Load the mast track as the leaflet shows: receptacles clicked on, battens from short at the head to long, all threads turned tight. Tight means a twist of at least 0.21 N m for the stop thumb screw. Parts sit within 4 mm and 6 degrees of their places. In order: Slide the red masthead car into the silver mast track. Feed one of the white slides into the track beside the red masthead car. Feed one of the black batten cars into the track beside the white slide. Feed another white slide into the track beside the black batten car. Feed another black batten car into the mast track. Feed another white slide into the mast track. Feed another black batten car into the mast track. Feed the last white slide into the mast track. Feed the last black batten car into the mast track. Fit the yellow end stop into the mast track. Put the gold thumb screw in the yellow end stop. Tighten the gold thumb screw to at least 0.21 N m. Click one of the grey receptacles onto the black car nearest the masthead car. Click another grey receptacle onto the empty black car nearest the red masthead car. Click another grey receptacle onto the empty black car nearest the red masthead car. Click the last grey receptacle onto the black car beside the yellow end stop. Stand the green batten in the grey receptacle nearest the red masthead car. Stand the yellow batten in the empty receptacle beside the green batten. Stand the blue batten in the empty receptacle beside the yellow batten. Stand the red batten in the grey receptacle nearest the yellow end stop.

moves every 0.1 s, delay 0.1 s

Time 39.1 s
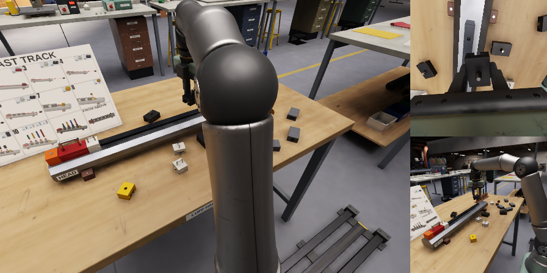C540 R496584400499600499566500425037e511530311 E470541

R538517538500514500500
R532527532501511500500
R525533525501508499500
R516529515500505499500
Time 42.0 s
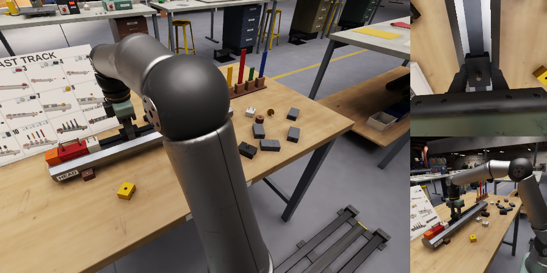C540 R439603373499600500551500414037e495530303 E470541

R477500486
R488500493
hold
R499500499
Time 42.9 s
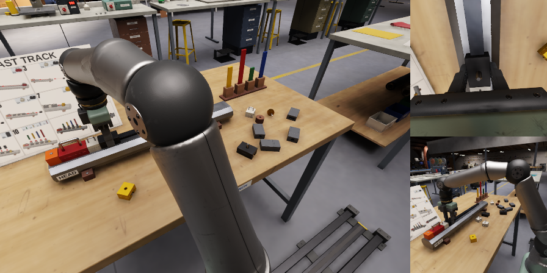C540 R428603366499600500551500414039e491531303 E470541

hold
R500499500
R500493500
R501485500500500500504
R503471500
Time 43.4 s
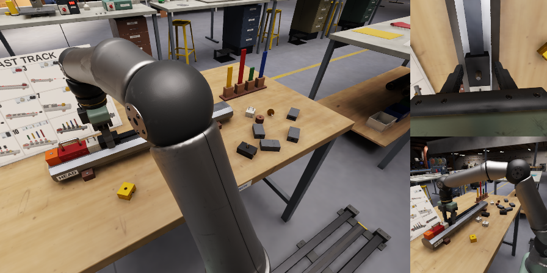C540 R428602366499600499551500414055e492530303 E470541

R508459499
R519455495500499500500
R530459492500498500500
R542472489500498500500
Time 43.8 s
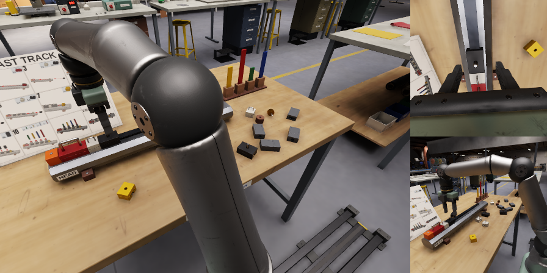C540 R433586365499600500552500414059e495528300 E470541

R551487487500497499500
R555503487500497499500
R555515487500498499500
R553523487500498499500
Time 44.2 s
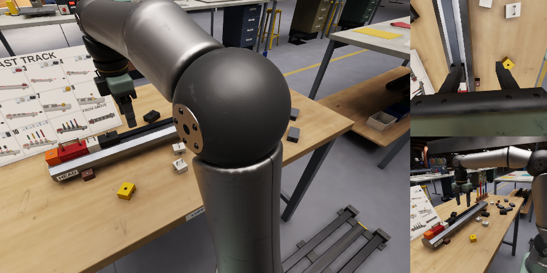C540 R457580359499600500555501417059e512522285 E470541

R549528487500497500500
R543533489
R537534490500498499500
R526528494
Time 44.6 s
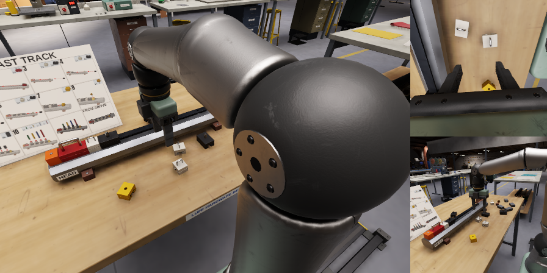C540 R475591355499600500558501418059e520521276 E470541

R515520496
R507510499
hold
R500500500
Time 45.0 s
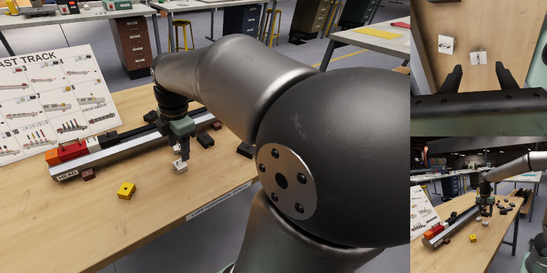C540 R483601353500600500559500419059e522521273 E470541

hold
R500501500
R500507500
R499514500
R499523500
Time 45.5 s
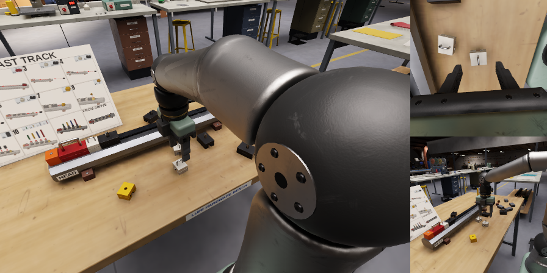C540 R483602353500600500559500419059e522521274 E470541

R500530501
R500530501
R500524500
R500515499
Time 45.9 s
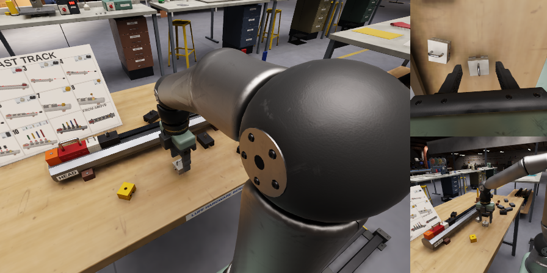C540 R483614353500600500559500419059e520521277 E470541

R500508500
R500503500
R500501500499500500500
R500500500499500500460
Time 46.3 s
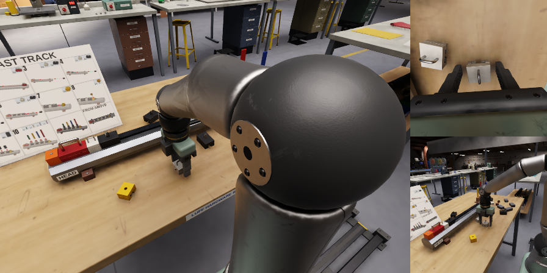C540 R483618353500600500559500419059e519521279 E470541

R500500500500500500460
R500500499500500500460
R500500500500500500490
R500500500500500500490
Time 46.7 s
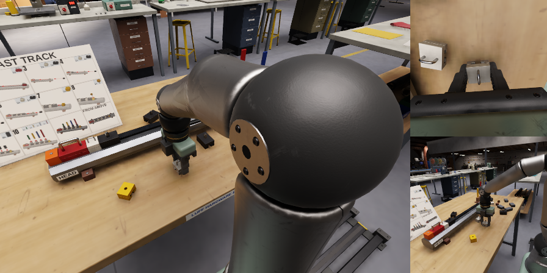C540 R483618353500600499559499419037e518521279 E470541

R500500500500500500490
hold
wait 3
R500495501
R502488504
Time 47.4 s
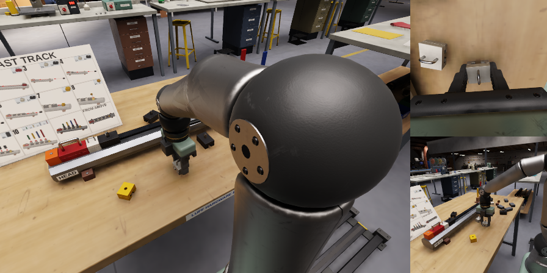C540 R483618353500600499559499419037e518521279 E470541

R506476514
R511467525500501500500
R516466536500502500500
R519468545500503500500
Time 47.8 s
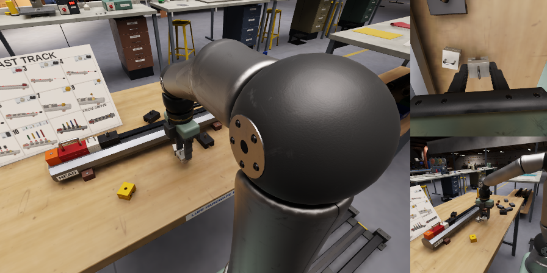C540 R487606361500600500558500419038e518521280 E470541

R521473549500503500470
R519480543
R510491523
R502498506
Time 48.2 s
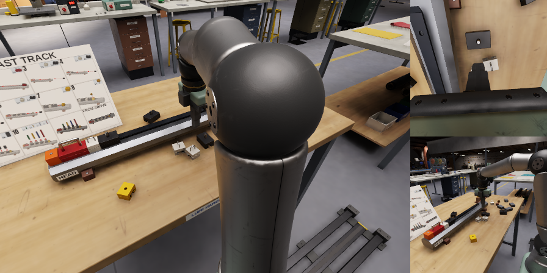C540 R495596379500600499555500417000e514523291 E470541

hold
hold
R499501495500498500540
R498502490500496500540
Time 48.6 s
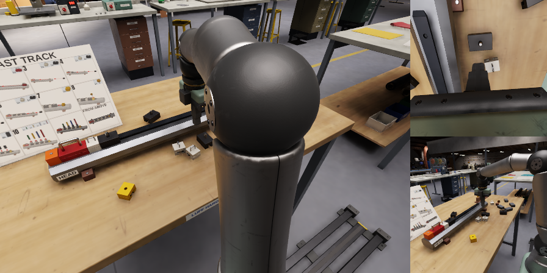C540 R495596379500600500556500417000e514523292 E470541

R497505482500494500532
R497509477500493500500
R497510480500494500500
R498509486500495500500
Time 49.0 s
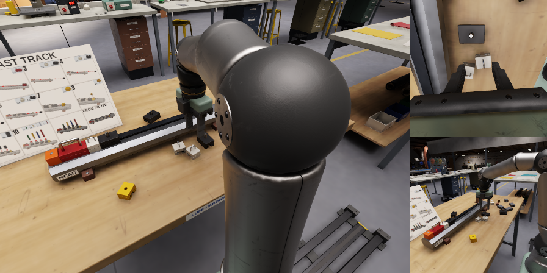C540 R494599371500600500563500422047e516522287 E470541

R499506493
hold
hold
hold
